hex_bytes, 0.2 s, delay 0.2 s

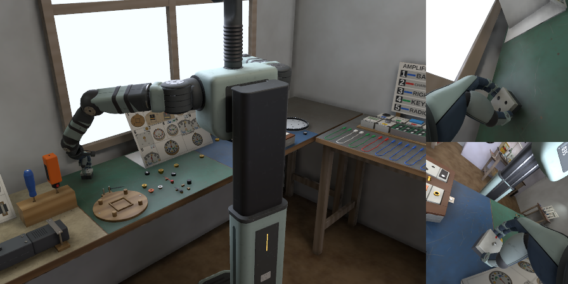R 14 687 1767, -1 100 0, 0 0 -100, 39, tips 13 13 105, 20 65 105, 6 65 105, -8 36 47. L -576 767 1469, 0 100 -1, 4 -1 -100, 40, tips 13 -13 104, 20 -65 105, 5 -65 105, -8 -34 54. Base. Camera 800, -1 40 92, 100 2 0

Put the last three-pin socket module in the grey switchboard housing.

800800800800800800B327FF7FF80D8008008008008008008008008008097FA740800800800B4080082180E7F57E97FF7F97E980B8007FD7ED800800800
